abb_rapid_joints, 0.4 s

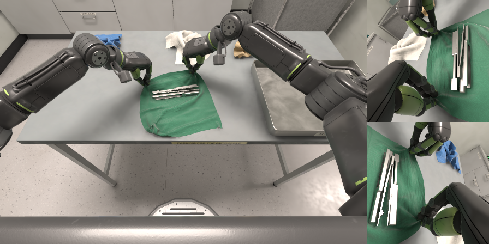R joints 71 22 -68 69 83 -58 -38, 609 -36 869, 17 0 -98, 28 96 5, 0, tips 14 42 125, 25 48 125, 7 53 126, -10 42 56, -22 42 51. L joints 58 42 -60 96 65 -57 -2, 556 137 858, 11 -1 -99, -68 73 -9, 0, tips 14 -38 125, 25 -48 125, 6 -49 126, -10 -41 57, -22 -41 51. Torso joints 371. Base. Head 0 58. Camera 93 1 1325, 53 0 -85, 0 -100 0
T_ROB_R: MoveAbsJ [70.7,22.1,-68.1,68.6,83.1,-58.0,-38.3], vmax, fine, tool0;
T_ROB_R: g_MoveTo 0.0;
T_ROB_R: Set_thumb [14.3,42.0,124.6];
T_ROB_R: Set_index [25.2,48.4,125.1];
T_ROB_R: Set_middle [6.9,53.0,125.8];
T_ROB_R: Set_ring [-10.2,41.6,56.5];
T_ROB_R: Set_little [-21.6,41.6,51.0];
T_ROB_L: MoveAbsJ [58.3,42.3,-60.2,95.7,64.8,-56.8,-2.3], vmax, fine, tool0;
T_ROB_L: g_MoveTo 0.0;
T_ROB_L: Set_thumb [14.4,-38.0,125.3];
T_ROB_L: Set_index [24.6,-47.7,124.8];
T_ROB_L: Set_middle [6.1,-48.7,125.8];
T_ROB_L: Set_ring [-9.8,-41.3,56.7];
T_ROB_L: Set_little [-21.8,-41.4,51.3];
Set_torso [371.1];
Set_base [0.0,0.0,0.0];
Set_head [-0.1,58.0];

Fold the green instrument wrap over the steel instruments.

T_ROB_R: MoveAbsJ [69.6,27.6,-68.7,80.9,76.9,-54.8,-32.0], vmax, fine, tool0;
T_ROB_R: Set_thumb [17.9,71.7,110.5];
T_ROB_R: Set_index [19.6,36.0,119.4];
T_ROB_R: Set_middle [5.2,37.2,117.1];
T_ROB_R: Set_ring [-10.4,42.8,55.7];
T_ROB_R: Set_little [-21.1,41.6,51.2];
T_ROB_L: MoveAbsJ [55.8,45.4,-59.4,103.4,57.9,-54.1,2.6], vmax, fine, tool0;
T_ROB_L: Set_thumb [18.5,-70.8,110.1];
T_ROB_L: Set_index [18.7,-33.8,117.9];
T_ROB_L: Set_middle [4.4,-33.3,116.6];
T_ROB_L: Set_ring [-10.3,-43.0,55.6];
T_ROB_L: Set_little [-21.3,-41.0,51.8];
Set_base [0.1,0.0,0.0];
